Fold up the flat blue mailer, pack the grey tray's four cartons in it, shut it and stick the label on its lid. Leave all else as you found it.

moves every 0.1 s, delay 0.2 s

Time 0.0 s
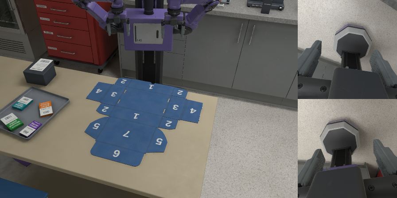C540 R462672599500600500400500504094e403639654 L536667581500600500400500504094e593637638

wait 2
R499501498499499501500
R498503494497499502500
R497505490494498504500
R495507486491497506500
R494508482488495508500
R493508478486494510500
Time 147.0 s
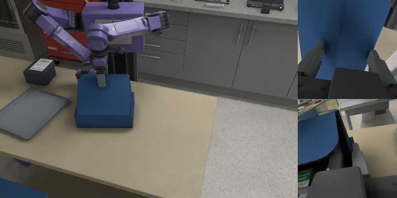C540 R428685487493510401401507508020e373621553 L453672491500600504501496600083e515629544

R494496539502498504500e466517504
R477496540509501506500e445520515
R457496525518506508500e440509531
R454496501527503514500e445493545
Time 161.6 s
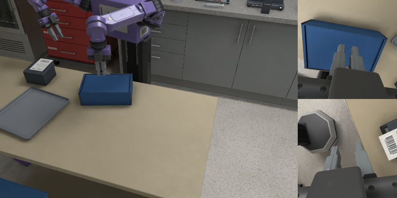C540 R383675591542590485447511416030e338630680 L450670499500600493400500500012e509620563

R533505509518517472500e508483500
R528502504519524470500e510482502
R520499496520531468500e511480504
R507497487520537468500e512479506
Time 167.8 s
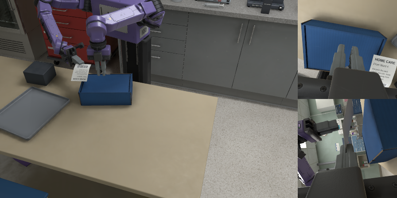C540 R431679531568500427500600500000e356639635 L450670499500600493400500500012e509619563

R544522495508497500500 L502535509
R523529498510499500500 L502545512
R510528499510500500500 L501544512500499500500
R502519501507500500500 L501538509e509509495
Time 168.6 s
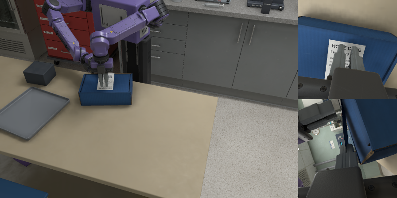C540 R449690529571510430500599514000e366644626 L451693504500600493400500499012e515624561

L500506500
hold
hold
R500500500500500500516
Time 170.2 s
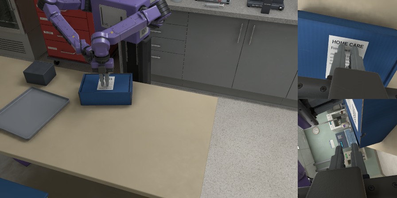C540 R449684547571510430500599514020e358635635 L451691512500600493400500499012e518620563

L500513499
L500500502
L500490507
L500486516
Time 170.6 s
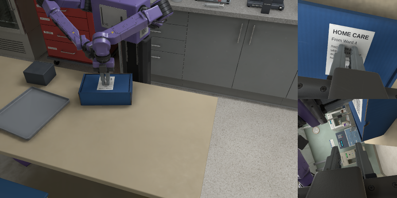C540 R449683548571510430500599514030e358634636 L451695513500600493400500499012e519621562

L499488525
L500500526
R500500501 L500512516e505501500
L500516505e502506496
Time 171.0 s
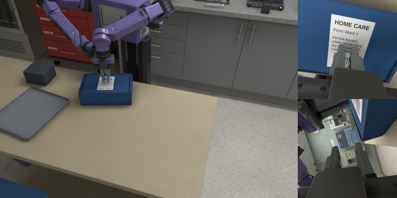C540 R449683548571510430500599514030e358634636 L451691519500600493400500499012e522617565

L500512500
hold
hold
R500488503 L500482497
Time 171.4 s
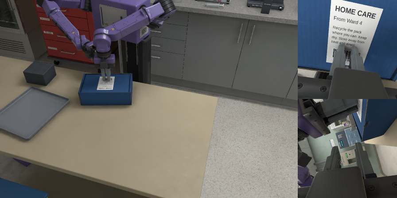C540 R449683548571510430500599514030e358634636 L451695522500600493400500499012e522619564

R500476506500500500510 L500462494500500500516
R500466509 L500444491e498485510
R501465511500499500510 L500441492500500500532e496487509
R500464510 L500442491e493487508
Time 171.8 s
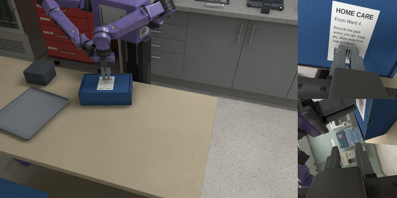C540 R449676549571510430500599514040e357630639 L451685520500600493400500499012e522615567

R500467508500500500510 L500446491500500500540e490487508
R500478505 L500464494500500500540
R501490503 L500482498
hold
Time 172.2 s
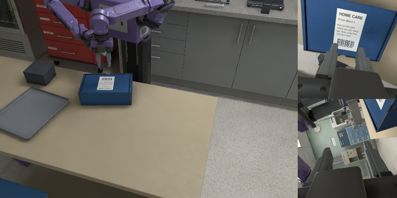C540 R449665553571510430500599514060e357622645 L451665517500600493400499499060e520611570

R500500500
hold
hold
hold
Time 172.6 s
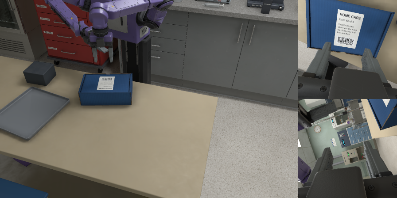C540 R449664553571510430500599514060e357622645 L451664517500600493400500499060e520611570

L500500500
hold
hold
hold
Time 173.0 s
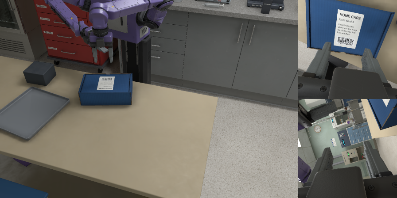C540 R449664553571510430500599514060e357622645 L451664517500600493400500499060e520611570

hold
hold
hold
hold
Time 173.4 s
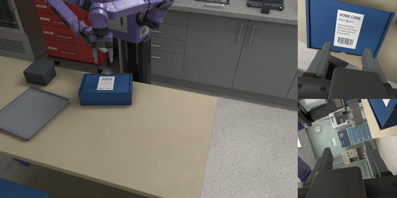C540 R449664553571510430500599514060e357622645 L451664517500600493400500499060e520611570

hold
hold
hold
hold
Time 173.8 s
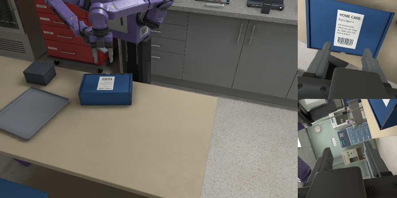C540 R449664553571510430500599514060e357622645 L451664517500600493400500499060e520611570

done
